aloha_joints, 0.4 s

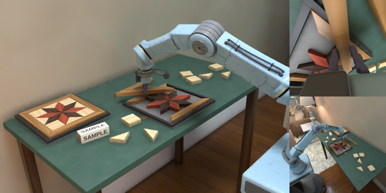R joints -19 58 -24 62 -2 63 -71, 748 66 60, 17 -12 -98, 78 -60 21, 29. Torso joints 462. Base. Camera -182 957 659, 65 -62 -44, -70 -71 -4
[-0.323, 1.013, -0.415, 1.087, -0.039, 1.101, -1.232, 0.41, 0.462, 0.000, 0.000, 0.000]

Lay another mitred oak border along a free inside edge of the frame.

[-0.540, 0.987, -0.591, 1.230, 0.015, 1.176, -0.685, 0.27, 0.462, 0.000, 0.000, 0.000]
